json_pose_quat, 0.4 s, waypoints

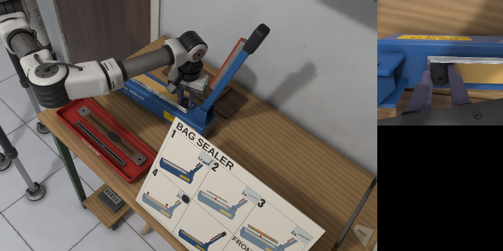R 765 176 910, 1 1 -100, -97 -22 -1, 24. Base. Camera 1092 -437 1725, -26 53 -81, 83 55 9
{"arm": {"position": [0.765, 0.176, 0.910], "rotation": [0.005, -0.782, 0.623, -0.001], "gripper": 0.024}, "base": [0.000, 0.000, 0.000]}

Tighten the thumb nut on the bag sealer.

{"arm": {"rotation": [0.003, -0.397, 0.918, 0.004], "gripper": 0.034}}
